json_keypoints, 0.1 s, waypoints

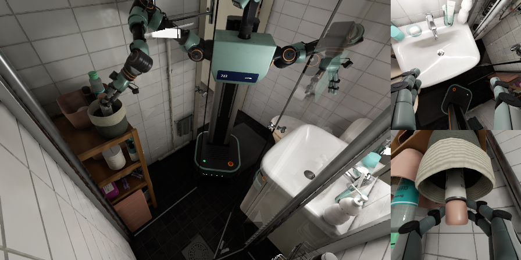R 490 -597 1139, 28 -70 -66, 93 36 1, 34, tips 0 -26 145, 12 26 146, -12 25 146. L 344 339 1188, 40 1 -92, 34 -93 14, 126, tips 0 75 145, 12 -74 147, -12 -74 147. Camera 1088 -170 1637, -69 -3 -73, -10 99 5
{"right": {"points": [456.0, -512.4, 1217.2, 464.4, -606.4, 1138.4, 514.7, -586.7, 1138.8], "thumb": [0.0, -25.6, 145.0], "index": [11.5, 26.2, 146.4], "middle": [-11.5, 24.7, 146.3]}, "left": {"points": [296.2, 337.9, 1298.0, 369.3, 271.4, 1198.2, 318.9, 407.0, 1177.7], "thumb": [0.0, 75.1, 145.4], "index": [11.5, -74.1, 146.5], "middle": [-11.5, -74.1, 146.5]}}

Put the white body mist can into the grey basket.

{"right": {"points": [456.2, -512.1, 1216.7, 461.5, -607.2, 1137.6, 518.0, -585.1, 1138.1], "thumb": [0.0, -29.9, 145.2], "index": [11.5, 30.1, 146.8], "middle": [-11.5, 28.7, 146.6]}, "left": {"points": [296.2, 337.5, 1298.2, 369.5, 271.0, 1198.4, 318.9, 406.6, 1178.0]}}
